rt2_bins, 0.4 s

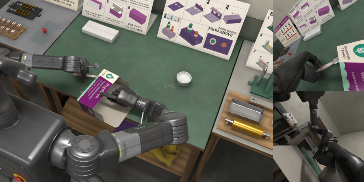R 439 -73 851, 19 82 -55, -25 58 78, 0, tips 32 78 95, 29 110 121, 5 40 64, -10 38 59, -22 37 54. L 510 115 841, 0 0 -100, -93 -37 0, 8, tips 15 -35 124, 23 -58 125, 5 -59 125, -10 -42 56, -22 -42 51. Base. Camera -232 -493 1976, 54 24 -81, 42 -91 1

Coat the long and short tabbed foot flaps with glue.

0 128 128 128 128 128 128 255 128 128 128 127 128 127 128 128 128 128 128 128 128 128 128 134 127 129 128 128 128 255 128 128 128 128 128 128 128 128 128 128 128 128 128 128 128 128 128 128
